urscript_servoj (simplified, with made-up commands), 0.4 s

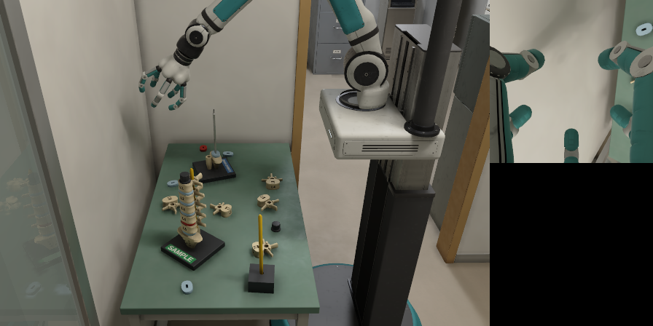R joints 9 20 112 -6 13 -127, 681 -106 1125, 56 -12 -82, -42 81 -40, 92, tips 0 -55 147, 52 -17 147, 32 44 147, -32 44 147, -52 -17 146. Torso joints 788. Base. Camera 396 1250 1679, 1 -86 -51, -100 -1 0
servoj([0.1615, 0.3493, 1.9524, -0.1060, 0.2296, -2.2106])
rq_move(106)
set_thumb([0.000, -0.055, 0.147])
set_index([0.052, -0.017, 0.147])
set_middle([0.032, 0.044, 0.147])
set_ring([-0.032, 0.044, 0.147])
set_little([-0.052, -0.017, 0.146])
set_torso([0.788])
set_base([0.000, 0.000, 0.0000])

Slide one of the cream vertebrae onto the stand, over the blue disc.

servoj([0.1089, 0.5775, 1.8882, -0.0046, 0.1857, -2.2582])
rq_move(105)
set_middle([0.032, 0.043, 0.146])
